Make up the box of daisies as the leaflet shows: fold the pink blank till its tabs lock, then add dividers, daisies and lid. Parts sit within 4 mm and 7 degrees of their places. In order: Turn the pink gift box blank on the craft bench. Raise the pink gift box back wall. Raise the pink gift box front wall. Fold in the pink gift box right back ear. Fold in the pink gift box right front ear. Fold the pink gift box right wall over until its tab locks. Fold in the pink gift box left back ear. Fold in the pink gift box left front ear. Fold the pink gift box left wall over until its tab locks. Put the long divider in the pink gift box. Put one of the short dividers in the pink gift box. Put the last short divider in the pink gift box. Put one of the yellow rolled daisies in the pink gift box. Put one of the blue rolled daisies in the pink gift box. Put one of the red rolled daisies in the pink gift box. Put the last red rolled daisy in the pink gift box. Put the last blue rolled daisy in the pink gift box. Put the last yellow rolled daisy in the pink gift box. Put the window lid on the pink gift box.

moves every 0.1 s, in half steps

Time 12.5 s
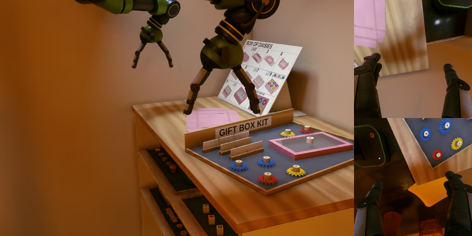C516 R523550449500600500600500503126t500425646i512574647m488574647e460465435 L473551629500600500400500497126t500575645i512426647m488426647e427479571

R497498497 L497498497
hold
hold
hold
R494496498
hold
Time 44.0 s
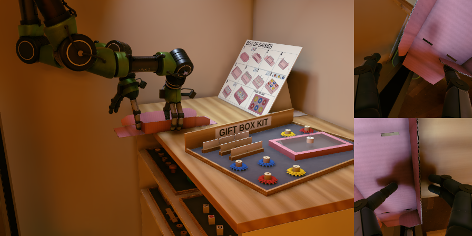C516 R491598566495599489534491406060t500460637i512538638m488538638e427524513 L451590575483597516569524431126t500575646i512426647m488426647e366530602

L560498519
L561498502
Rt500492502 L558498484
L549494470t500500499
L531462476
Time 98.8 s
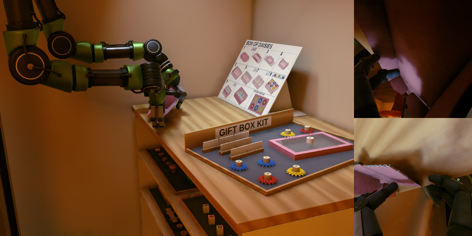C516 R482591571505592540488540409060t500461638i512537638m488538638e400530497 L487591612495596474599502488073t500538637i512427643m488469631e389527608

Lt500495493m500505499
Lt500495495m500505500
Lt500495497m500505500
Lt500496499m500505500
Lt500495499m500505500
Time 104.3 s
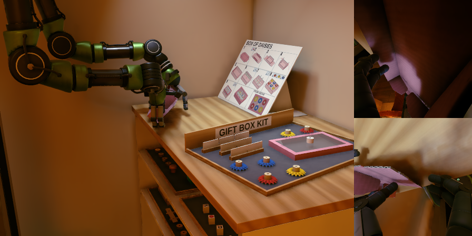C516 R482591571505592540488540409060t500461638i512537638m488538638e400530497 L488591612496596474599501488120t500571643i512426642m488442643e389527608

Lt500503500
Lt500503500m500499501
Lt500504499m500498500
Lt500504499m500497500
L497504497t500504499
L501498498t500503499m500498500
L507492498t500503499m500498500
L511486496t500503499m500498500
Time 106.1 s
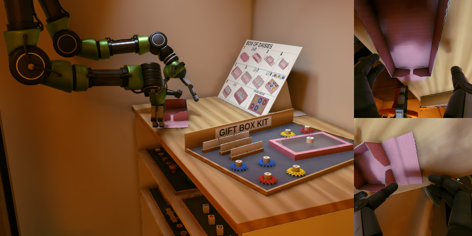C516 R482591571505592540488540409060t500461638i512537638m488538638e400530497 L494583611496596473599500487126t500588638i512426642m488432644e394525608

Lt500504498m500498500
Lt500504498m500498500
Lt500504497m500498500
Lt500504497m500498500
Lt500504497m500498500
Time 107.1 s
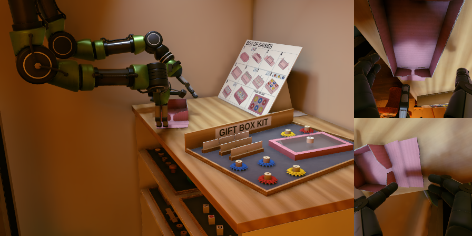C516 R486591572502591540494540409060t500461638i512537638m488538638e406529499 L490584613500596472600500499126t500598632i512426642m488424643e388527607

R529498506500486500500 L481530510m500497500
R529498506500486500500 L491542505t500502499m500498500
R530498504500486500500 L494552500m500498500
R526500503 L497546500m500497499
R516498503500494500500 Lm500497499
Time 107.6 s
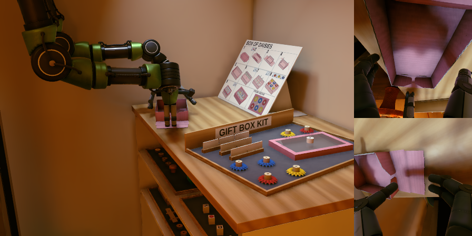C516 R491591573499591541501541409060t500461638i512537638m488538638e413529502 L489592614500596472600500502126t500600630i512426642m488421642e387527607

L497512500501500498500m500497499
R500498500500498500500 Lm500497499
hold
Lm500497499
hold
Lm500497499
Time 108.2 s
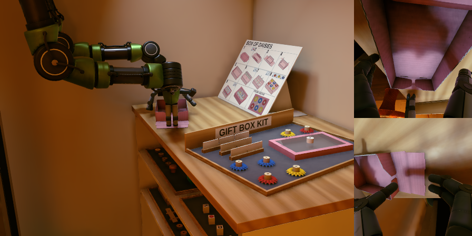C516 R492591573499591540502540409060t500461638i512537638m488538638e414528502 L488593614501596472600500502126t500600630i512426642m488415641e387527607

Lm500497499
L501500498
Lm500497499
Lm500497498
Lm500497498
Lm500497498
Lm500498499
hold
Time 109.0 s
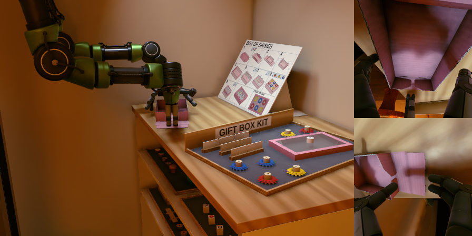C516 R492591573499591540502540409060t500461638i512537638m488538638e414528502 L489593614501596472600500502126t500600630i512426642m488409637e388527607

Lt500485510i500514504m500521509
Lt500470515i500515504m500522509
Lt500473513i500513503
Li500509501m500510502
L497498500t500496503i500503501m500507501
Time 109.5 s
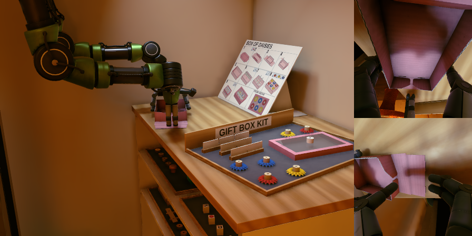C516 R492591573499591540502540409060t500461638i512537638m488538638e414528502 L489593614501596472600500502125t500576644i512436645m488432646e388527607

Lm500506500
Lm500505500
L500500500m500505500
L503500500t500493503i500505502m500502501
L506502500t500489504i500508502m500504502
L508502499t500487504i500511502m500507502
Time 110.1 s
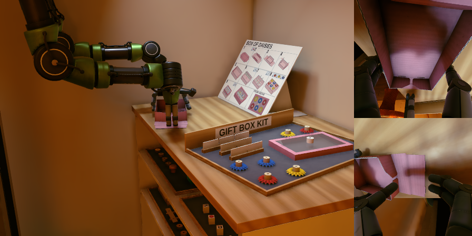C516 R492591573499591540502541409060t500461638i512537638m488538638e414528502 L489592614501596472600499502123t500575645i512435646m488435646e388527607

L508502499i500512502m500509502
Lt500491503i500513502m500510502
L506502500
hold
hold
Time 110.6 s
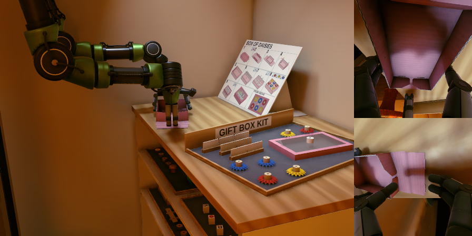C516 R492591573499591540502541409060t500461638i512537638m488538638e415528503 L491592614501596472600499502121t500574645i512436646m488435647e389527608

hold
L500490500496500502500
L499478502493500502500
L500466503492500501500
R497500500 L499462504490500499500
R497512503503500500500 L497470503
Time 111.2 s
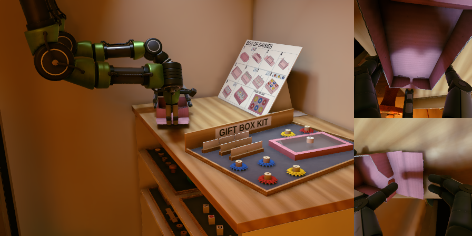C516 R492591573499591540502540409060t500461638i512537638m488538638e414528502 L491589615501595469600500502121t500574645i512436646m488436647e389527608

R498522509 L497482500
R499522526
R498512540503500500500
R499492538
R498474527 L500500500
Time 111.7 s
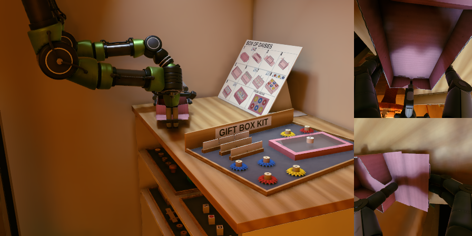C516 R492594578499591542502542409060t500461638i512537638m488538638e417528504 L491587615501594467600500502121t500574645i512436646m488436647e389527608

R497464519498500499500 L498510499503500500500
R497460516496500499500 L497520497507500501500
R498462522493500499500 L497530495510500501500
R498462530492500501500 L497534495510500501500
R498462537493500499500 L498526496
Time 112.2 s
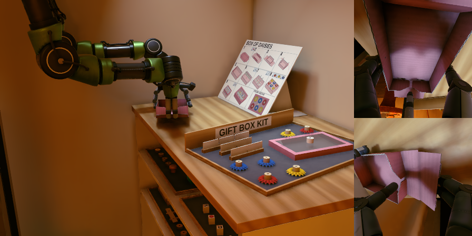C516 R491587582499592539502539408060t500461637i512538639m488538639e417528505 L491590614501596471600500502122t500575645i512436646m488436647e390527608

R498460543
R499458548503500500500
R499458554510500501500
R497466553516500500500m500499499
R499476548518500500500i500498499
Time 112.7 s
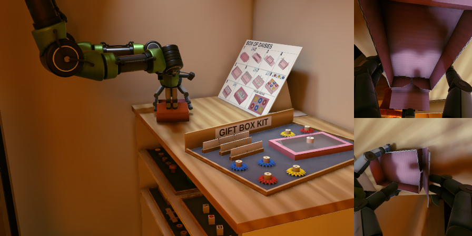C516 R491580592499591541502541409060t500461637i512539639m488538638e419527508 L491592614501596472600500502122t500575645i512437646m488437647e389527608

R499486533
Rm500499500
R499496507
hold
hold
